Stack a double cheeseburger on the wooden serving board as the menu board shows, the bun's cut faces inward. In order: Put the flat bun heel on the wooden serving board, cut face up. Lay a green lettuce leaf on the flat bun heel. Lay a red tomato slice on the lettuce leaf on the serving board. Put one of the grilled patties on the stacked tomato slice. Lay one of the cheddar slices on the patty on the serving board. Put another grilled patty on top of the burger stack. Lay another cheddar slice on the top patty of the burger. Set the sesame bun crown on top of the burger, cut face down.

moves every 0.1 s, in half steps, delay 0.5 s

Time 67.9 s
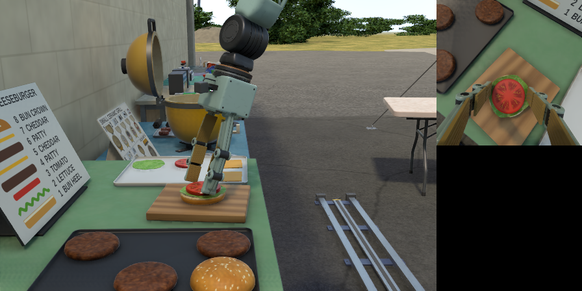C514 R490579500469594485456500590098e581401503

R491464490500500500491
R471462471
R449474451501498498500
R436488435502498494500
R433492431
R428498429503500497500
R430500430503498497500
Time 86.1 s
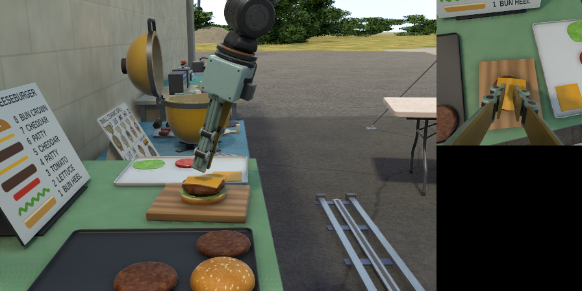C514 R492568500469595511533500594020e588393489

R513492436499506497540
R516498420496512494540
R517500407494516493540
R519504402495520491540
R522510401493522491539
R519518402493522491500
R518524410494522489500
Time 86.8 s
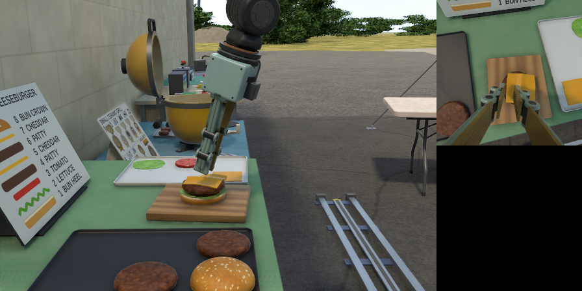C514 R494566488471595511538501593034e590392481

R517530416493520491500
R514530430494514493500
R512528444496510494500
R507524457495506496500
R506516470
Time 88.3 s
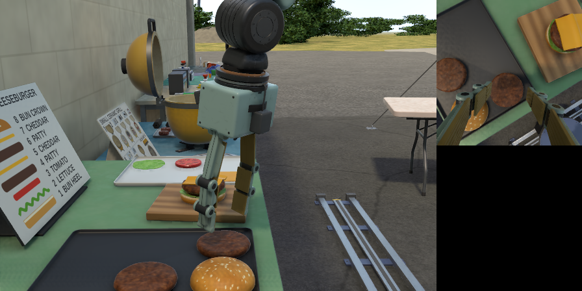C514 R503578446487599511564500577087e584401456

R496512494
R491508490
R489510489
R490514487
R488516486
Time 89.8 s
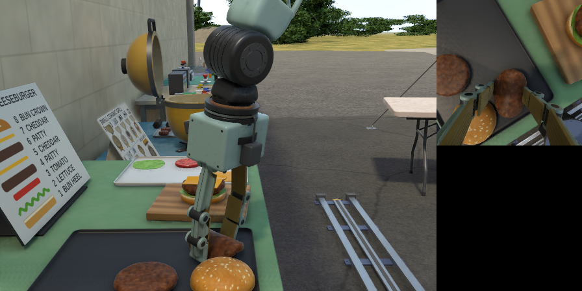C514 R498589439487599511564500577072e576411450

R495500496500500500490
R497498497
hold
hold
hold
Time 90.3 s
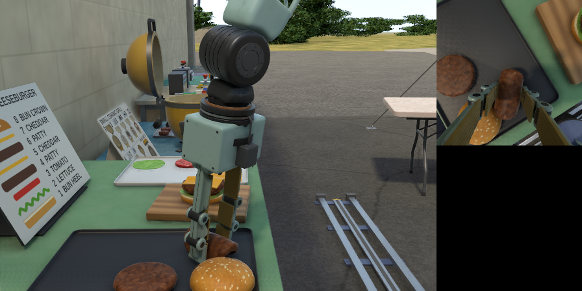C514 R496589437487599511564500577054e576411449

R500478500
R499456502
R500432511500496500500
R498422525500494500500
R497428553500492500500
R496446578501488498500
R491470596501486498500
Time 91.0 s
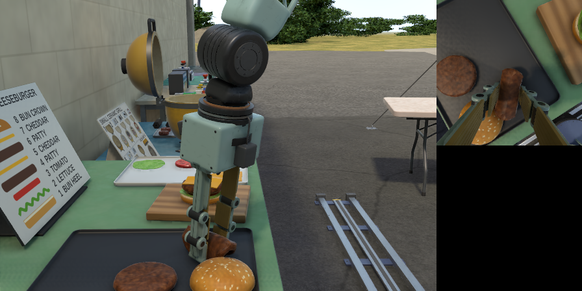C514 R496587437487599511564500577048e576411449

R493484601501484498500
R493492601500484500500
R493494601500484500500
R493492601502484501500
R493496601503486499500
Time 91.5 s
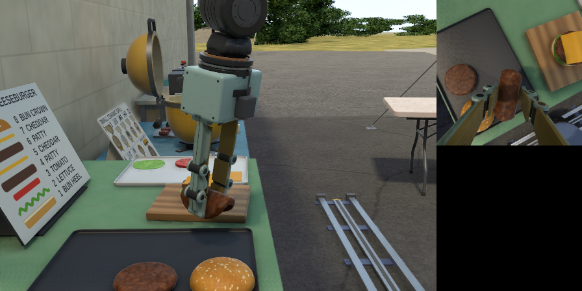C514 R495569450486599509557500582048e585398462

R495498595503488499500
R495502591504490502500
R496506578504494502500
R496512561502496501500
R495522537
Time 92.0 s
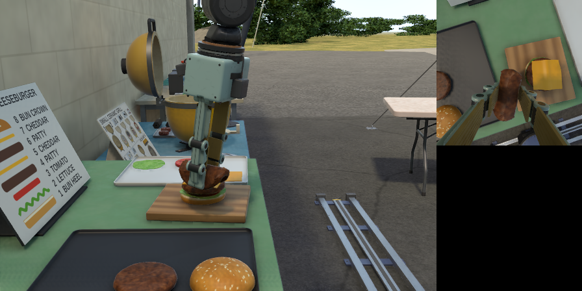C514 R493566478485599506544501590048e585396480

R498526516
R498518504
hold
hold
hold
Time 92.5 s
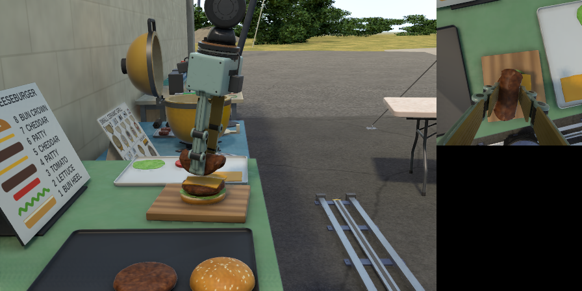C514 R491568499484599505537501593048e583398492

R502500501502500501512
R502502501501500503528
R501504498501500503500
R500506500501500503533
R500508500501500503500
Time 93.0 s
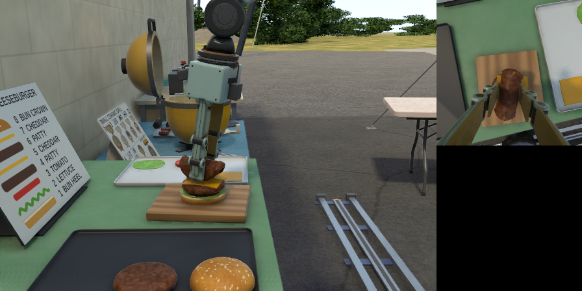C514 R491572500484599506537501593048e582399492

R500510500501500503517
R500508500503500503500
R500506500503500503514
R500504500501500503500
R500504500501500503500
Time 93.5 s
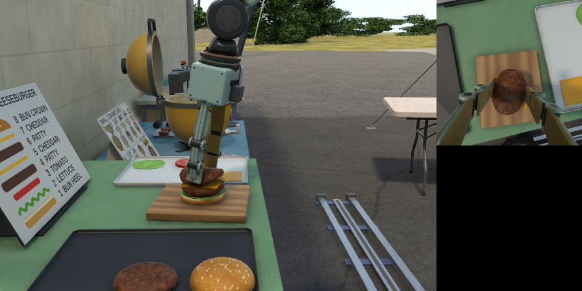C514 R491573500482598507537500593092e582399491

hold
hold
hold
hold
R501478503
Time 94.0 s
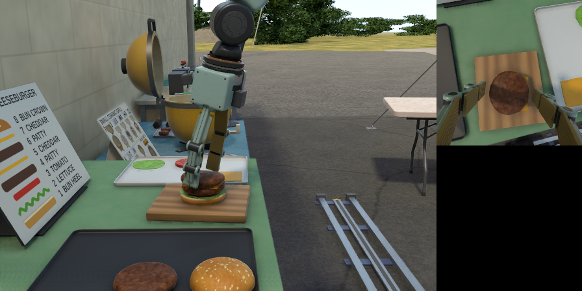C514 R491574500479598508537500593115e582399491

R502456510500500500464
R510448539500496500500
R517458570498490499500
R524476594499484497500
R527490602499482497500
R526510604501482498500
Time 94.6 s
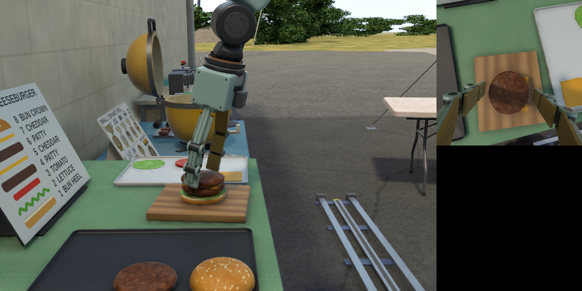C514 R491572501479597509537500593115e585396491

R526518604501480498500
R525526597501480498500
R521534589503484499500
R519536575502488501500
R516534561502490501500
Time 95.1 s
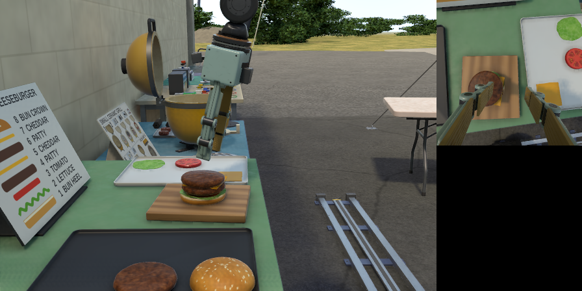C514 R497564522478598505525501597079e591392507

R513530547503494499500
R508522532503498499500
R504510517
R502504505
hold
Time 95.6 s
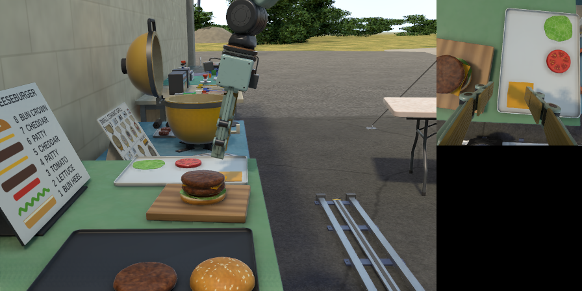C514 R503572546478598501509501600079e590397523

hold
R502522501
R503546503500498500500
R501554503
R502544501
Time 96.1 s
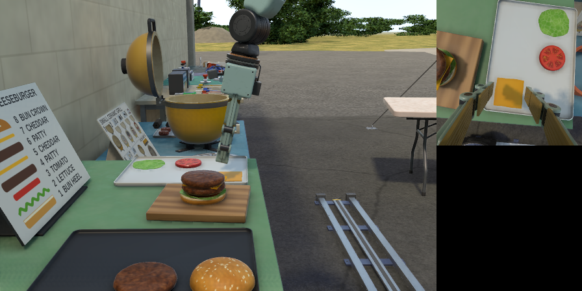C514 R504576552479598501507501600079e589399526

R501532498
R499524502
R500512500
R500506500500500500490
R500508500502500501490
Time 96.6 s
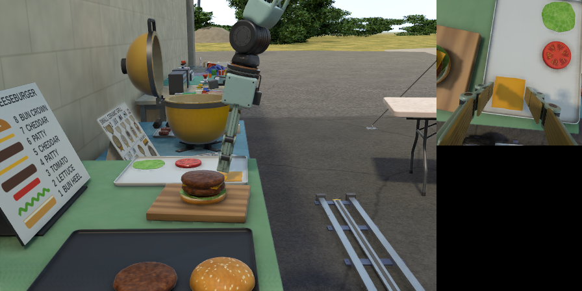C514 R505585553479598501506501600079e584405529

R502506501501500503490
R503506499500500504500
R503506499500500504490
R501506498499500502490
R500506500499500502490
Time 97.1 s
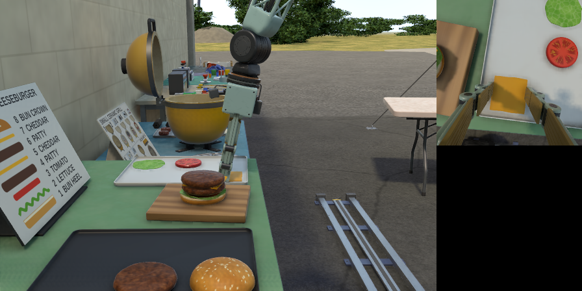C514 R505589553479598501506500600079e582407529

R500506500501500503490
R501506498500500504490
R501508498500500504490
R502508501501500503490
R500508500499500502490
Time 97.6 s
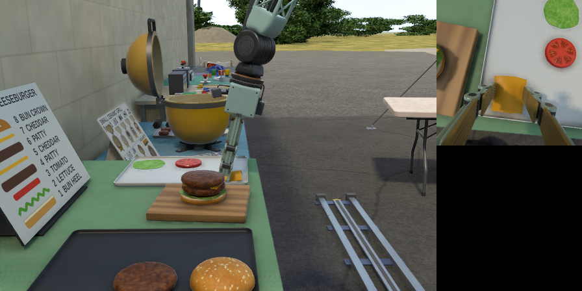C514 R505589553476597501506500600063e583406529

R500508500498500504490
R500508500500500504490
R501508498501500503490
R499508497501500503490
R499508497499500502490
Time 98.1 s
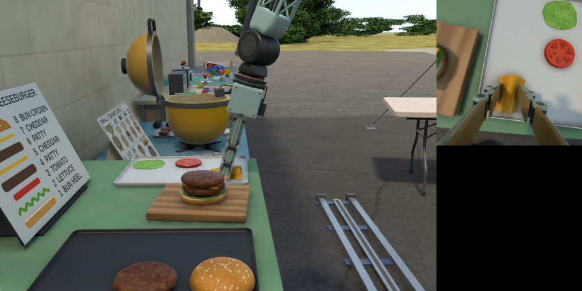C514 R505588553473596502506500600040e584405530

R498508499499500502490
hold
hold
hold
hold
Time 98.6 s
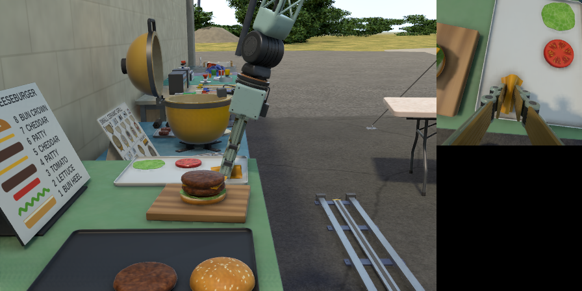C514 R506589553470595502507500600017e584405530

hold
hold
hold
R498484499
R499458497
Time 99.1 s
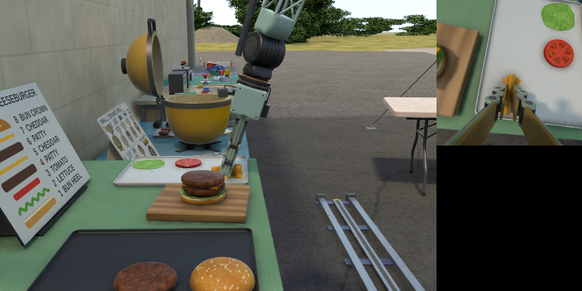C514 R506589553469595502507500600011e584405530

R498428490500496500500
R494412482500490500500
R489412459501484498500
R482424434501482498500
R475446414498478499500
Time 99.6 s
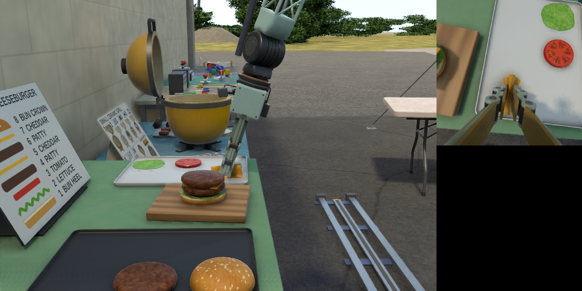C514 R505588553469595502506500600011e585404530

R473466402498476499500
R469478396498476499500
R470484394498476499500
R471486399497478501500
R473490402497482503500
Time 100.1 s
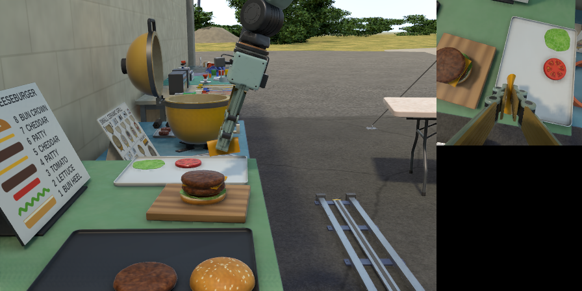C514 R502565541470595499494499600011e596390518

R476498416497488503500
R481508431497492501500
R488520456
R493526480
R498518495
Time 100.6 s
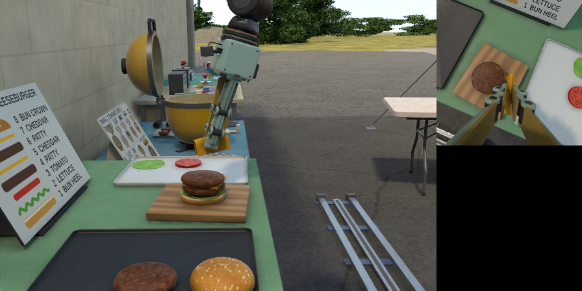C514 R495559514471595493473499596011e595389504

hold
R500498500
hold
hold
R500500500499500502510
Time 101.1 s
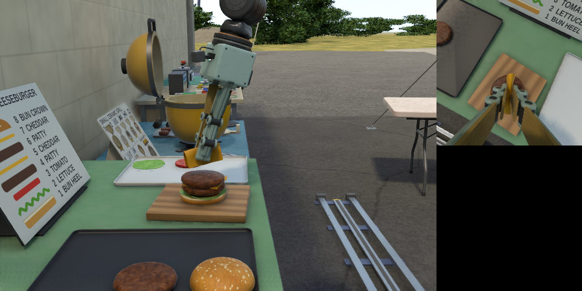C514 R491563501471595492469499595011e591391499

R500498500
R502498501499500502500
hold
hold
hold
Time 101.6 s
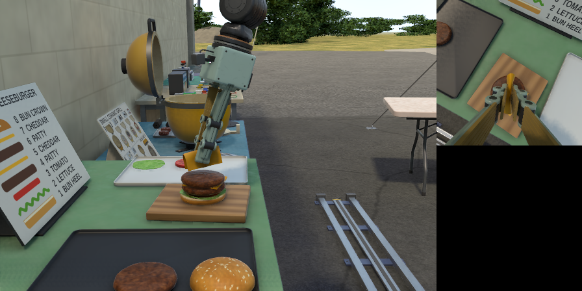C514 R491564501471595491469500595011e590392499

hold
hold
hold
R501496481
R504492460500500500540
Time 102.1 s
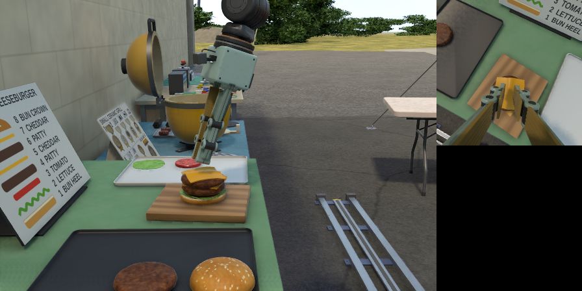C514 R491563501470595490469500595021e591391500

R507492436500498500540
R510496420500494500540
R509498406500490500540
R510500402501488498540
R511500401499486497540
R510500398498486499540
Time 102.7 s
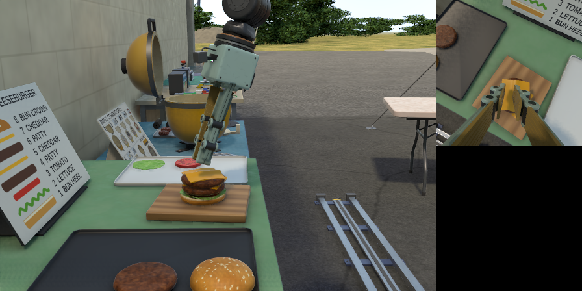C514 R492562493470595490468500595030e592390495

R509502400498484499532
R511506401498482499500
R510512402498482499500
R511516401498482499500
R508522402496484498500
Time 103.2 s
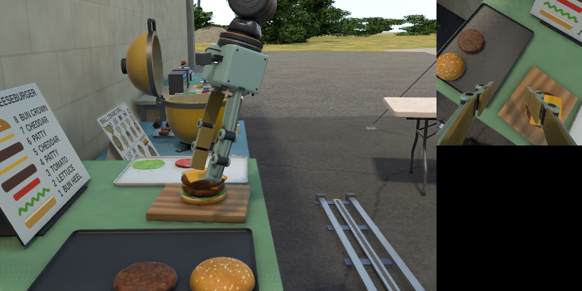C514 R495562469471595488459499591084e593389483

R508526404496484500500
R509530411497486501500
R508532419497488501500
R505528431496490500500
R505524441496492498500
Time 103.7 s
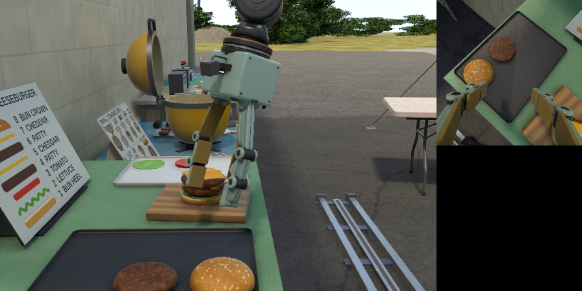C514 R498565441474595485445499584108e592391469

R504520454
R503514467497498501500
R502506484
hold
hold
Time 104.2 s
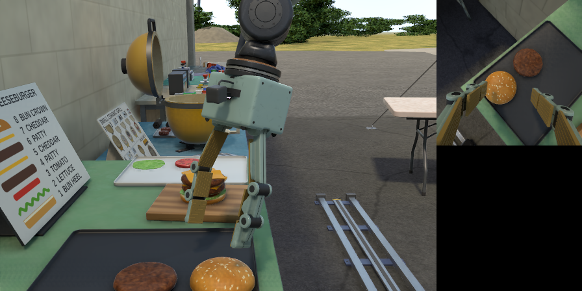C514 R500574418476595481436499577108e587398454

hold
R499520497500508500500
R499540497500514500500
R500550496500510500500
R500542500
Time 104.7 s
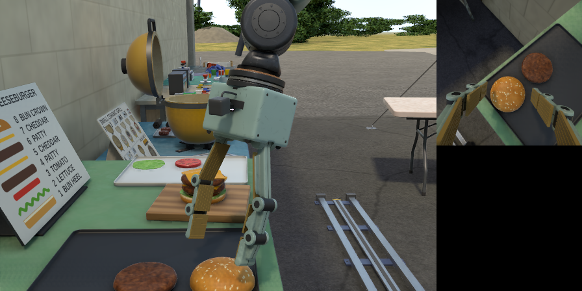C514 R501576413476595480435500576108e587399451

R500534500
R498528499
R500516500
R502510501500500500478
R502502501499500502500
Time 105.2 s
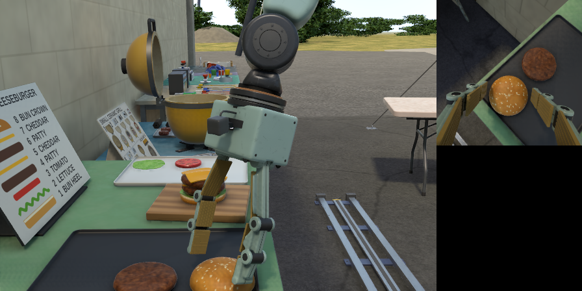C514 R501585413475595482441500581108e582405448

hold
R501496503499500502500
R501498503497500503500
R502498501
hold
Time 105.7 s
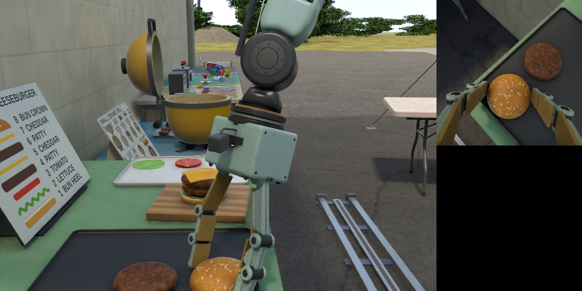C514 R501589413475595482441500581108e580408448

R501498498499500502500
hold
hold
hold
R499478502
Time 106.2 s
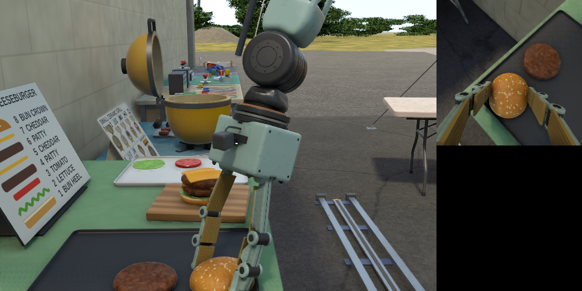C514 R501589413473594480441500581087e580407448

R499454502
R501428507
R499416517
R496418546
R492432570
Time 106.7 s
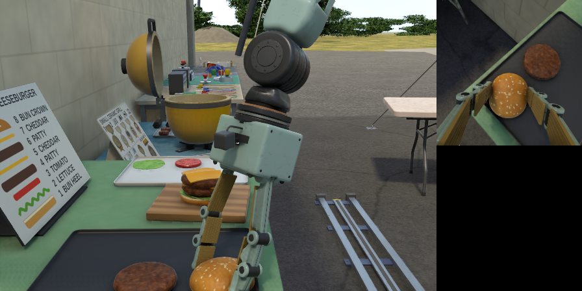C514 R501587413472594480441500581087e581406449

R488458590
R488478601
R488492608
R488496608
R488498608
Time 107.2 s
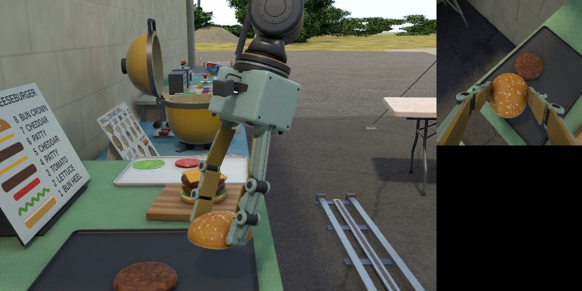C514 R500567422471594480441499580087e592393458

R488500608
R489500606
R489498606
R489500606
R490498606
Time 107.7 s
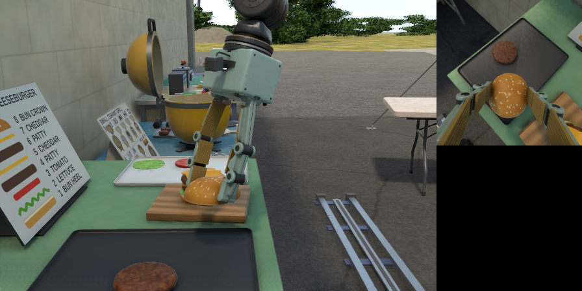C514 R497563451472594479440500580087e592390476

R488500601
R489502595
R490510582
R494516567
R496524542
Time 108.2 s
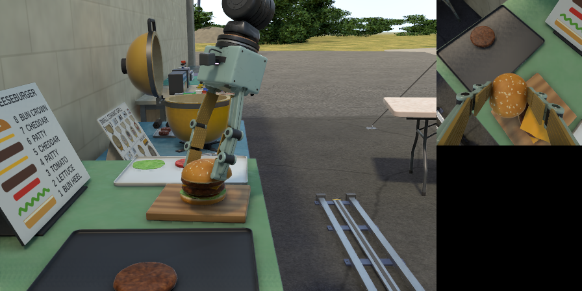C514 R493562480472594479440501580087e591391493

R499528517
R498520504
hold
hold
hold
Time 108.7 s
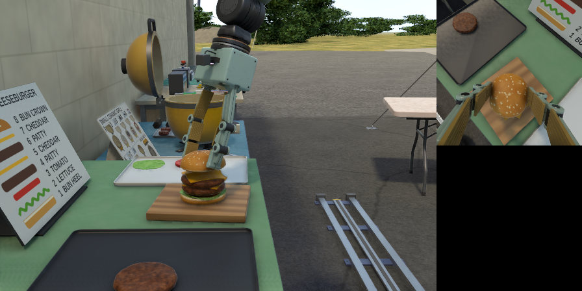C514 R491565500472594479440501580087e589394504

R500504500500500500534
R498506499499500502500
hold
hold
hold
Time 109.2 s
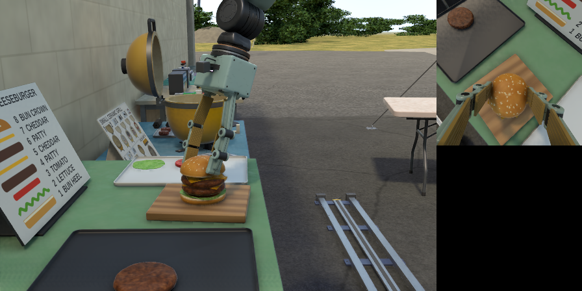C514 R491568501472594480441500580087e587396505

hold
hold
hold
R500480500
R501458498
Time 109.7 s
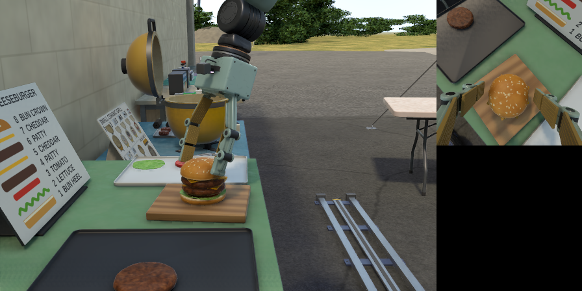C514 R491569501471593479441499580121e586396505

R503434499
R502422501
R511414500498500499500
R520414500
R525422497
R526434496
R520448498
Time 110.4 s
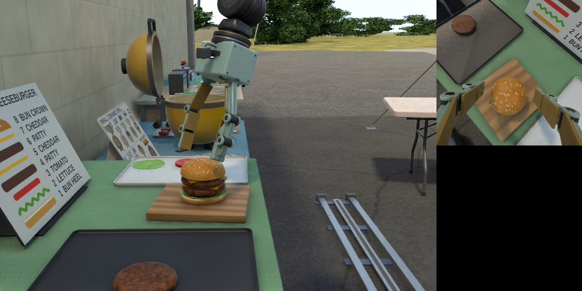C514 R491556500471593479441499581121e594390504

R518460499
R509476499
hold
hold
R500502500
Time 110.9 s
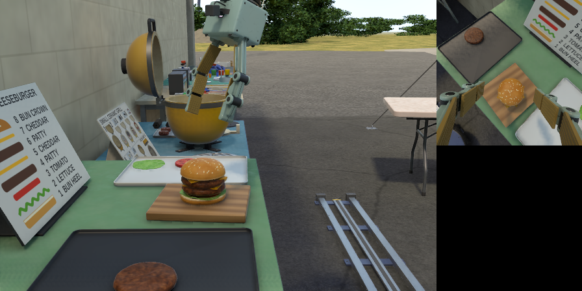C514 R496537500470593479441499581121e607380502

hold
hold
hold
hold
hold
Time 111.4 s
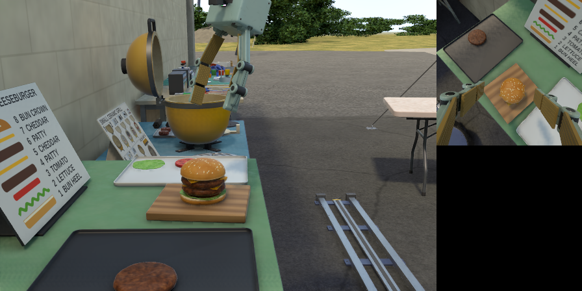C514 R498533500471593479441500581121e611377501

hold
hold
hold
hold
hold
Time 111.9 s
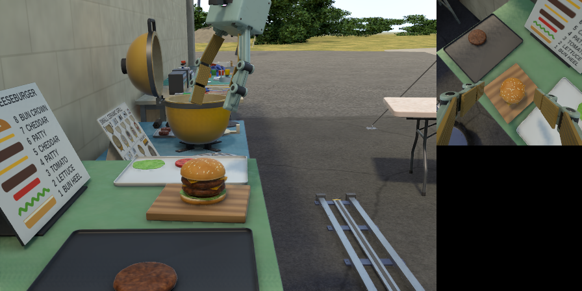C514 R498533500471593479441500581121e611377502

hold
hold
hold
hold
hold
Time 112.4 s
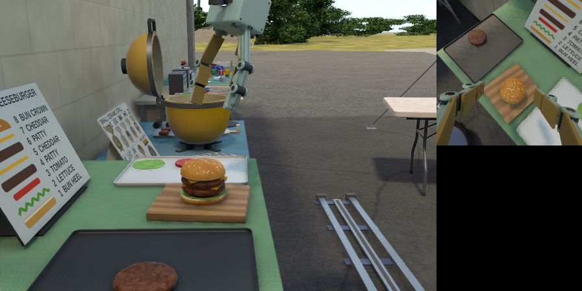C514 R498533500471593479441500581121e611377502

done
